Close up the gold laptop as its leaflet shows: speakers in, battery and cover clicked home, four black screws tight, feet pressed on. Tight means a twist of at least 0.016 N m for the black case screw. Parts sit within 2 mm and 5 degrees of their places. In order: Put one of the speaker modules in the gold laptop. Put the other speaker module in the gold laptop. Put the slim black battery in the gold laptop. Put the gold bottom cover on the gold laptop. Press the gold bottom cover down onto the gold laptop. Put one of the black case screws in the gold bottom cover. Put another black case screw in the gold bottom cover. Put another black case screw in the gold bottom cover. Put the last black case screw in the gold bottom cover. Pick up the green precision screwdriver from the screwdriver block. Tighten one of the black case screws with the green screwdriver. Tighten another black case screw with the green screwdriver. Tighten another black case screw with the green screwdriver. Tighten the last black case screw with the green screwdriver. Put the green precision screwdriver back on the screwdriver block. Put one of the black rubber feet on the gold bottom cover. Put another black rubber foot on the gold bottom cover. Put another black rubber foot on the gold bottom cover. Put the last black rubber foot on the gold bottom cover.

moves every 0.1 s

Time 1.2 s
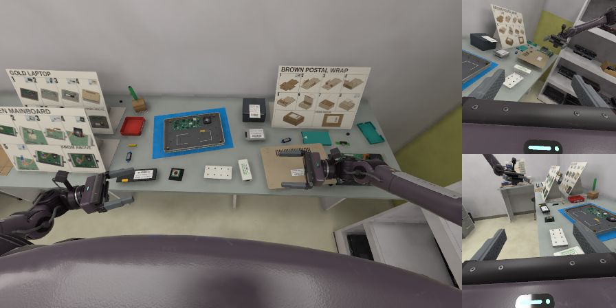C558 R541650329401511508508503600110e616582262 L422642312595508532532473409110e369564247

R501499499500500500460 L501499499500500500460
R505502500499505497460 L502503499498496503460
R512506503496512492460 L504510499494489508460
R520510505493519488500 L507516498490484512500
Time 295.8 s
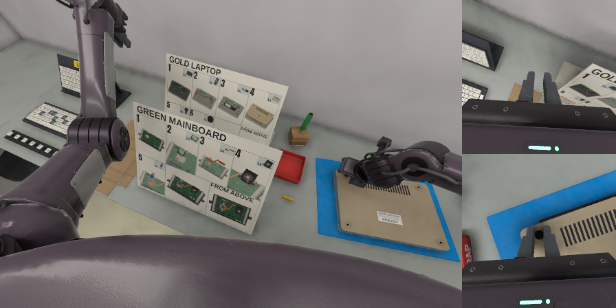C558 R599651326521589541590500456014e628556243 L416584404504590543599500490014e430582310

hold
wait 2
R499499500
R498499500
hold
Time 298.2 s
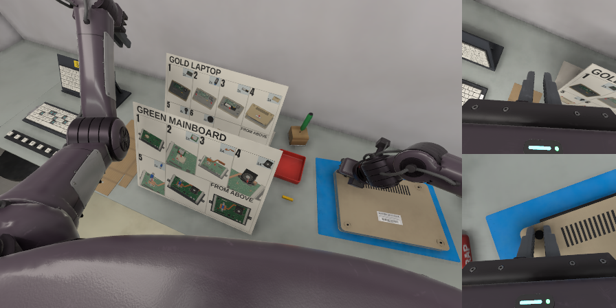C558 R599652326520589541590500456014e628556243 L416584404504590543599500490014e430582310

R499498500500500500512
hold
hold
hold
hold
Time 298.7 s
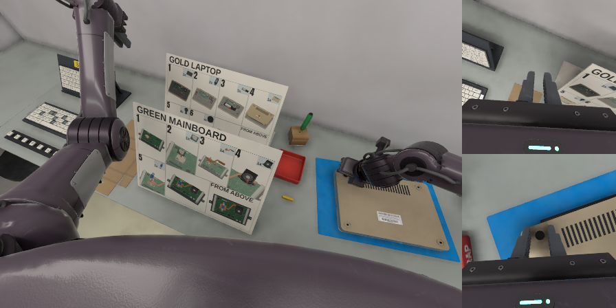C558 R599652326520589541590500456026e628556243 L416584404504590543599500490014e430582310

hold
R499498497
R497487492
R495477489
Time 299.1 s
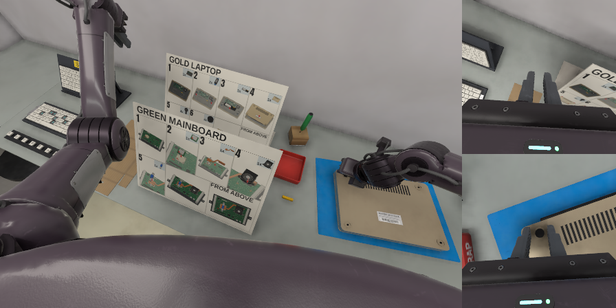C558 R598650325520589541590500456026e628556241 L416585404504590543599500490014e430582310

R496483491
R498494496
hold
hold
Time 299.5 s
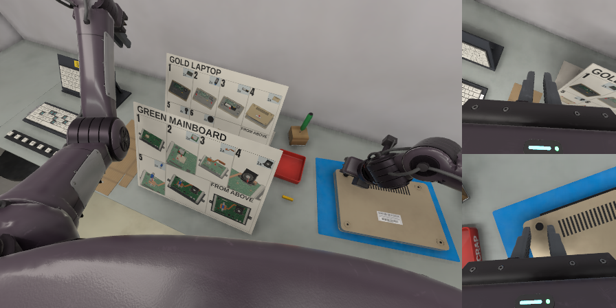C558 R598646323520589541590500456026e629554240 L416584404504590543599500490014e430582310

hold
hold
R503488504501504500500 L502498485504499500500
R508476511501507500500 L505497471508498500500
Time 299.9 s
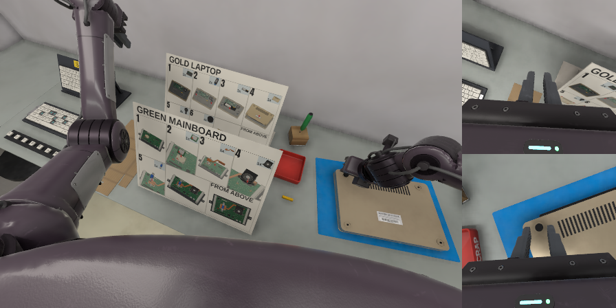C558 R598644324521589541589500454026e629554240 L417584401504589545600500490014e429585308

R510467516500509499500 L507496461510498500500
R512462519500512499500 L508495456511498499500
R513460520500513499500e497495526 L509495453512497499500
R512461520500512499500e496492527 L510495454511497499500
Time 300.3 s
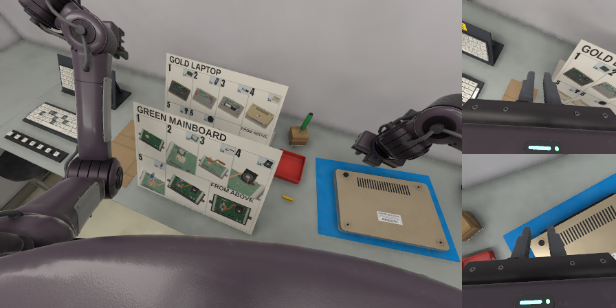C558 R604628332528588537580500440026e628553247 L421582383502580560600501495014e422600294

R510465517500510499500e494493525 L508495460510498499500
R509471514500509500500e495489521 L507496465508498499500
R508473514501509500500e493479520 L506496467508498499500
R508472514501508499500e492469519 L506496467508498500500
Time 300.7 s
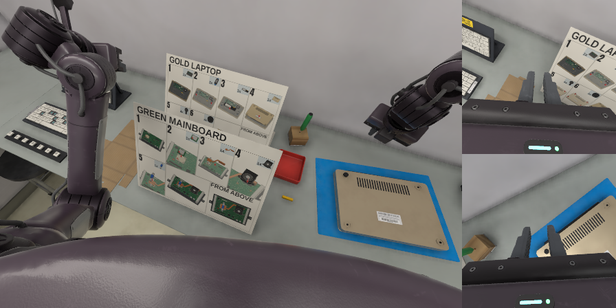C558 R608615339533588533570500429026e626547256 L424580367501570571600501498014e415608281

R509472512500508499500e490465518 L506496467508498500500
R507478509500507499500e491474514 L504496473506499500500
R504485506500504499500e493484510 L503498481504499499500
R502493503500502500500e496492506 L501499491
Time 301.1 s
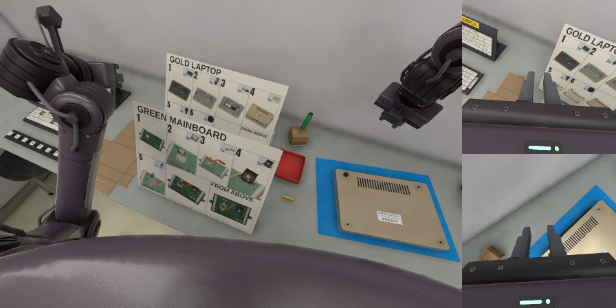C558 R611605344538588530563500422026e623535261 L427579356500562578600500500014e411612270

R501497501
hold
L500500499
hold
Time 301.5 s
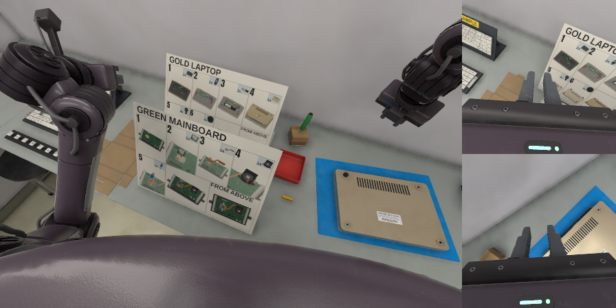C558 R612605344537588530562500422026e622535261 L427579355500563578600500500014e411612270

hold
R499499498
L498500499
R499499499
hold
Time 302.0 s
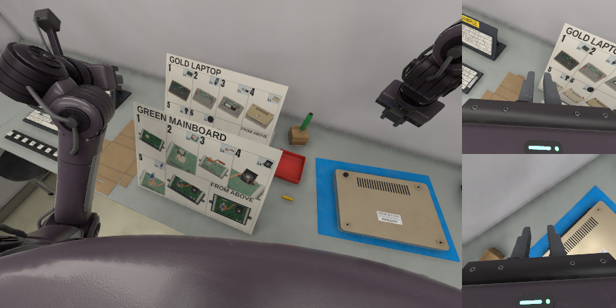C558 R612605344537588530562500422026e622535261 L426579356500563578600500500014e411612270

hold
R499498499 L500499499
R499494499e499495502 L500494499e504497501
R499487499e499487502 L499487499e504490500
R499480499e499481502 L499480498501500500500e502482501
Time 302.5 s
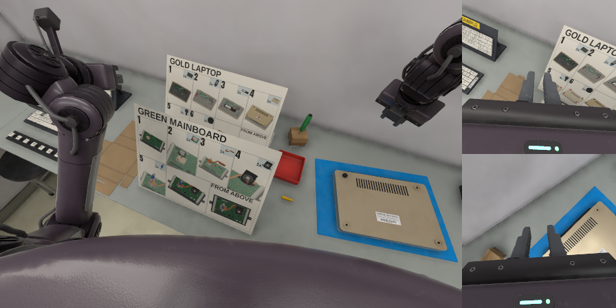C558 R611604344537588530562500422026e622534261 L426579356500563578600500500014e411612270

R499475498e499479502 L499475498e499478503
R499474498e499478502 L499475498e499478504
R500477499e499479502 L500478499e501479503
R500479499e499480503 L500479499e502480502
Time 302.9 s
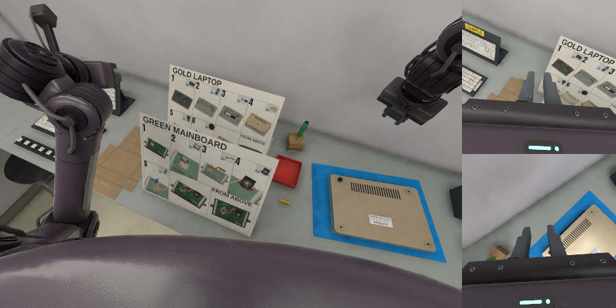C558 R611603344537588530562500422026e622534261 L427577355500562578600500500014e411611271

R500480499e499480503 L499480499e502480502
R499482499e499480503 L499482499e503482500
R499487499e499482503 L499488499e506485497
Le505493498
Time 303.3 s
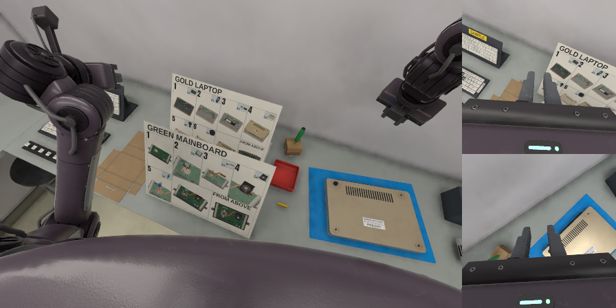C558 R611604344537588530562500422026e622534261 L426579355500562578600500500014e411612270

L500499499
L500499499
hold
hold
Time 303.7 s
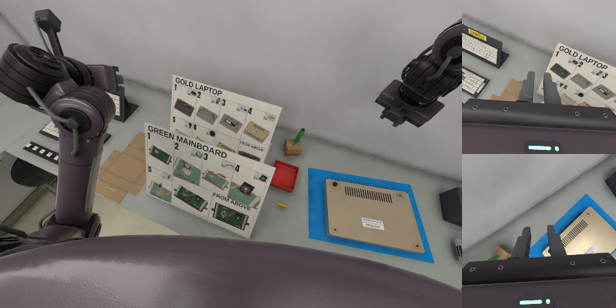C558 R611605344537588530562500422026e622534261 L427579355500562578600500500014e411612269

B500499500
B499494499
B497486497
B494478495
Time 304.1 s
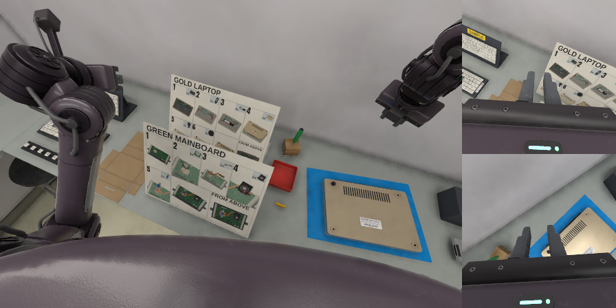C558 R612604344538588530562500422026e624534261 L427579355500562578600500500014e413612269

B492470492
B491462491
B490456490
B488450488
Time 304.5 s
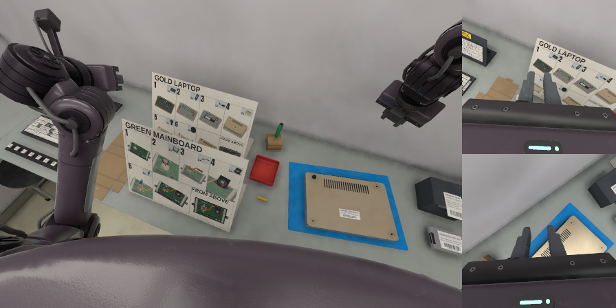C558 R612604344538588530562500422026e623534261 L427579355500562578600500500014e412612269

B487446487
B486443487
B485442486
B485441486
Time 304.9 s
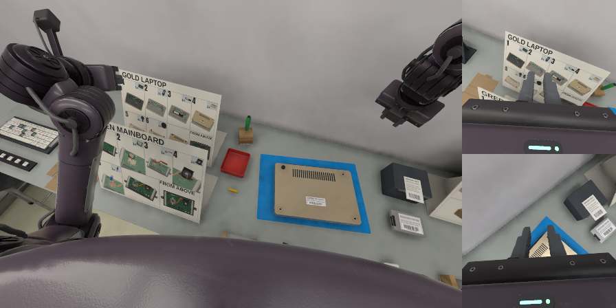C558 R611605344537588530562500422026e622534261 L427579355500562578600500500014e411612269

B486441486
B486443486
B487446487
B488450488
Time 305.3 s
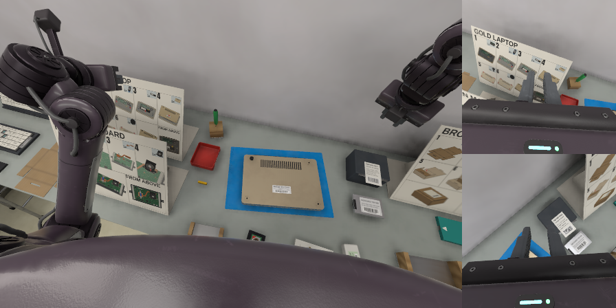C558 R611605344537588530562500422026e622534261 L426579355500562578600500500014e411612269

B489455489
B490461491
B492468493
B494476494
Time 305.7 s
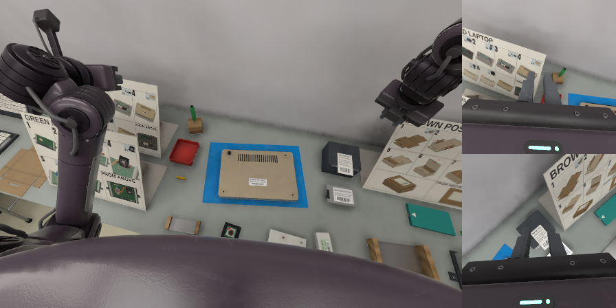C558 R611605344537588530562500422026e621534262 L426579356500562578600500500014e410612270

B497484496
B499492498
B499496499
B499492498
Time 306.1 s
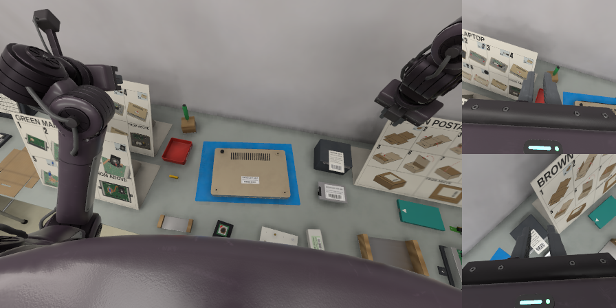C558 R611605344537588530562500422026e621534262 L426579356500562578600500500014e411612269

B499483496
B498473494
B497465492
B496459490
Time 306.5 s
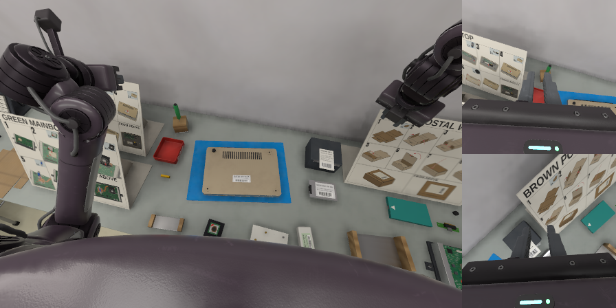C558 R612604344538588530562500422026e624534261 L427579355500562578600500500014e413612269

B496454488
B496449488
B495445487
B494442486
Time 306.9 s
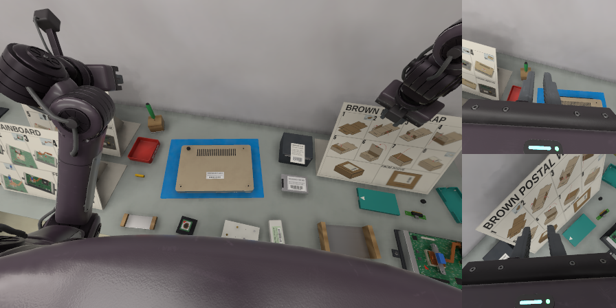C558 R612604344538588530562500422026e623534261 L427579355500562578600500500014e412612269

B495441486
B495441486
B495442486
B495444486
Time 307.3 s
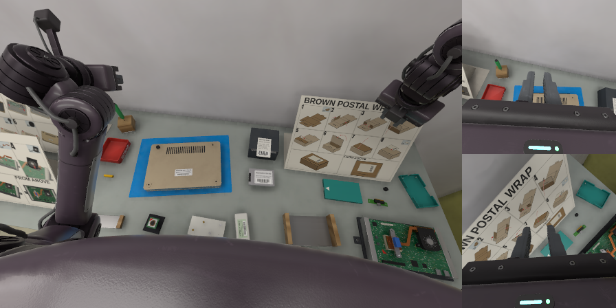C558 R611605344537588530562500422026e622534261 L426579355500562578600500500014e411612269

B495447487
B495452489
B496458490
B497464491
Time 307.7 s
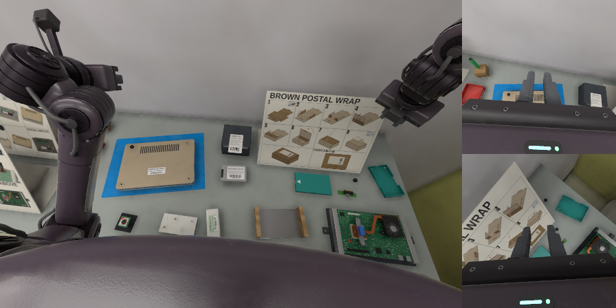C558 R611605344537588530562500422026e621534262 L426579355499562578600500500014e410612269

B498471493
B498478495
B499487497
B500495498
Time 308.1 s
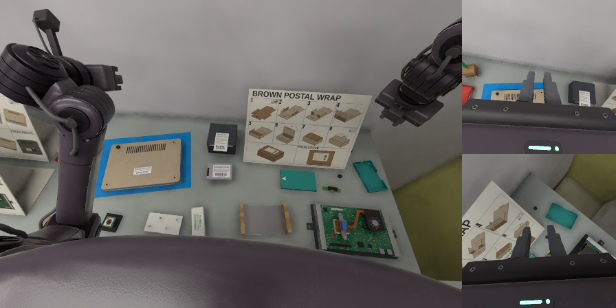C558 R611605344537588530562500422026e621534262 L426579356499562578600500500014e410612269

hold
hold
hold
hold
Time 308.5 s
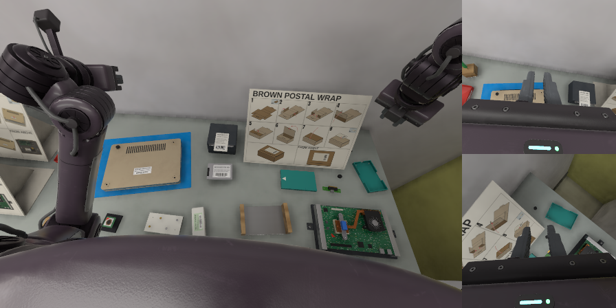C558 R612604344538588530562500422026e623534261 L427579355500562578600500500014e412612269

hold
hold
hold
hold
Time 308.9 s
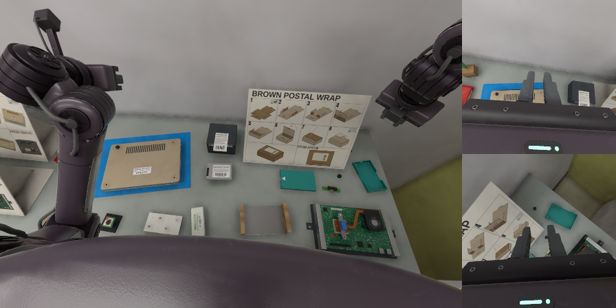C558 R611605344537588530562500422026e622534261 L426579355500562578600500500014e411612269

hold
R499504499e499504502 L499504499e502505502
R500511499e499512502 L500511498e502512502
R500518499e499519502 L500519499e502519501
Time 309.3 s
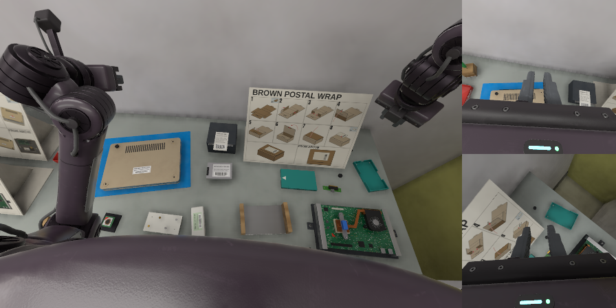C558 R612605344537588530562500422026e622534261 L427579355500562578600500500014e412612269

R500524499e499522502 L499524499e504523499
R499524499e499522502 L499525499e505523499
R499520499e499520502 L500521499e503521500
R499518498e499519502 L500519498e501519502
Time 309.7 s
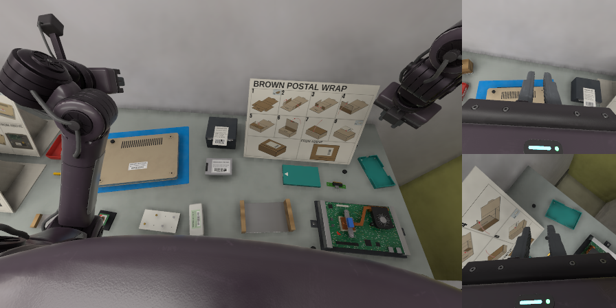C558 R611606344537588530562500422026e622535261 L427581356500562578600500500014e413613268

R499519498e499520502 L499519498e501520502
R499518499e499520502 L499518499e500520503
R499512499e499518502 L499513499e497516506
R500504499 Le498508505
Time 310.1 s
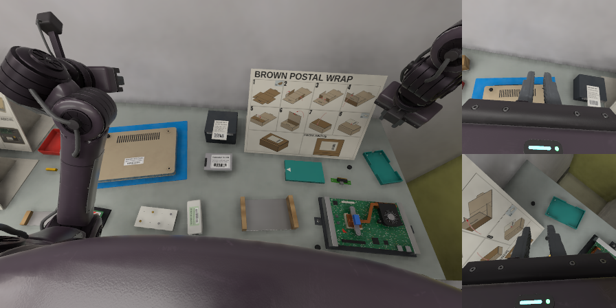C558 R611605344537588530562500422026e622535261 L427579355500562578600500500014e412612269

hold
R499499499
hold
hold
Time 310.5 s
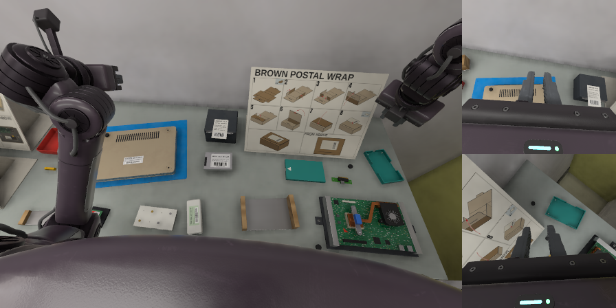C558 R611605344537588530562500422026e622535261 L426579355500562578600500500014e411612270

R504503500500494500500
R509506501500488500500e506503486
R513509502501485500500
R514509502501483500500
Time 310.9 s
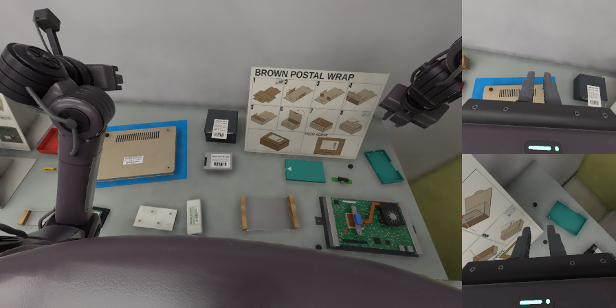C558 R615607345533588535573500432026e625536255 L426579355500562578600500500014e411612269

R514510502501482500500
R513510503501482500500
R513510502501482500500
R514510502501482500500
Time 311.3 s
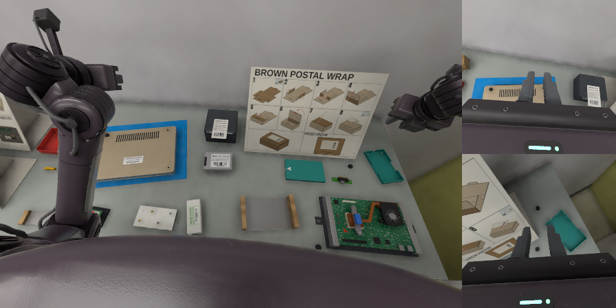C558 R621612347522587544589501455026e628542246 L426579355500562578600500500014e411612270

R513510501501482500500
R513510502501482500500
R513510502501482499500
R513510501501482499500
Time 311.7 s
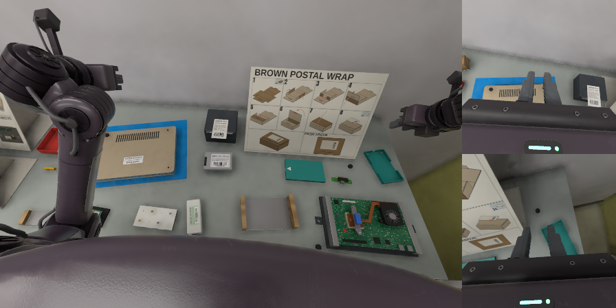C558 R628617348509587549598500481026e629545241 L426579356500562578600500500014e411612270

R513509501501482500500
R513509501501482500500 L499500499
R511510502500482500500
R509510502500482500500
